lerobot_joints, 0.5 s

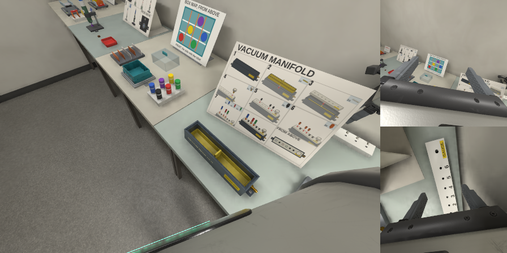R joints 42 95 -74 59 -59 60 -70, 276 -696 115, 17 4 -98, 43 -90 3, 80. L joints 78 39 -24 127 -116 74 28, 427 89 612, 75 -66 -7, -66 -74 -13, 110. Torso joints 475. Base. Head -18 54. Camera 109 -23 538, 56 -18 -81, -31 -95 0
{"right_j1.pos": 41.8, "right_j2.pos": 94.6, "right_j3.pos": -74.0, "right_j4.pos": 58.6, "right_j5.pos": -59.2, "right_j6.pos": 59.5, "right_j7.pos": -70.3, "right_grip.pos": 73, "left_j1.pos": 78.2, "left_j2.pos": 38.6, "left_j3.pos": -24.1, "left_j4.pos": 127.1, "left_j5.pos": -116.3, "left_j6.pos": 73.9, "left_j7.pos": 27.6, "left_grip.pos": 100, "t1.pos": 475.1, "forward.pos": 0.0, "left.pos": 0.0, "turn_left.pos": 0.0, "pan.pos": -18.0, "tilt.pos": 54.0}

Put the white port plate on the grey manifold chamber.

{"right_j1.pos": 40.3, "right_j2.pos": 93.2, "right_j3.pos": -76.3, "right_j4.pos": 56.6, "right_j5.pos": -56.0, "right_j6.pos": 56.7, "right_j7.pos": -72.8, "right_grip.pos": 73, "left_j1.pos": 78.2, "left_j2.pos": 38.6, "left_j3.pos": -24.1, "left_j4.pos": 127.1, "left_j5.pos": -116.3, "left_j6.pos": 73.9, "left_j7.pos": 27.6, "left_grip.pos": 100, "t1.pos": 475.1, "forward.pos": 0.0, "left.pos": 0.0, "turn_left.pos": 0.0, "pan.pos": -17.9, "tilt.pos": 54.0}
